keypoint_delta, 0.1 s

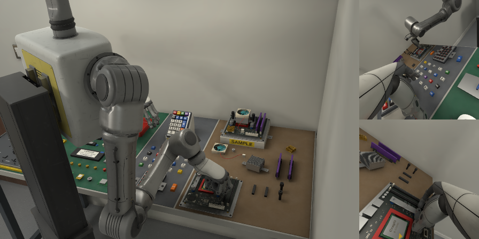R 76 844 905, 2 100 -1, 89 -2 -46, 6, tips 17 36 122, 19 67 123, 7 48 68, -11 47 61. L -215 747 1274, 1 100 0, -76 0 65, 104, tips 9 10 133, 25 -112 135, 7 -113 135, -11 -113 131. Base. Camera 880, -4 51 86, 100 7 0

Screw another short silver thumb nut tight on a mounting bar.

R500500500496500502505500497t499496501i499502500m500499506r500499506 L500500500500500500500500500 B500500500
